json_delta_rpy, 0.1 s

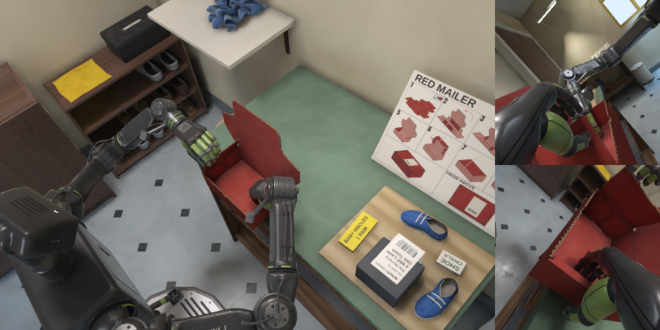R 528 -96 20, 8 -6 -99, 0 100 -6, 57, tips 15 13 124, 21 88 126, 4 81 125, -13 81 121, -27 83 110. L 478 89 145, 5 -64 -76, 3 77 -64, 34, tips 16 -24 123, 21 -72 124, 4 -74 125, -13 -72 122, -28 -74 109. Base. Camera 221 -609 1025, 30 53 -79, 74 -66 -17

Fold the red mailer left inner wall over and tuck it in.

{"right": {"grip": 0.43, "index": {"index_x": 0.0, "index_y": -1.6, "index_z": -0.1}}, "left": {"position": {"x": -0.4, "y": -0.7, "z": -0.3}, "rotation": {"roll": -0.3, "pitch": 0.0, "yaw": -0.2}, "grip": 0.45, "thumb": {"thumb_x": 0.1, "thumb_y": 1.1, "thumb_z": 0.2}}}
